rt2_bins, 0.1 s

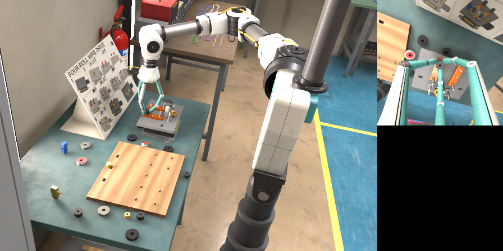R 517 -304 97, 0 1 -100, -7 -100 -1, 19, tips 0 -16 199, 13 6 199, -14 9 199. Camera 85 879 918, 17 -80 -57, -95 -29 12

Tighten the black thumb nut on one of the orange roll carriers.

0 128 128 128 128 128 91 250 128 128 128 128 128 128 128 128 128
